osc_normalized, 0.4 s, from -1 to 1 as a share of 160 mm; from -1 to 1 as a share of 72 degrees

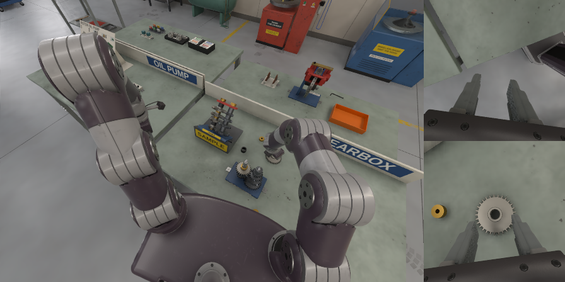R 532 -159 900, 36 -27 -89, -61 -80 0, 56. L 312 402 1102, -1 0 -100, -73 -68 1, 44. Base. Camera 10 23 1683, 52 17 -84, 31 -95 0

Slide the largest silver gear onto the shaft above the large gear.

[0.000, -0.001, -0.009, 0.000, 0.000, 0.000, -0.19, -0.002, 0.000, 0.001, 0.000, 0.000, 0.000, 0.06, 0.000, 0.000, 0.000]
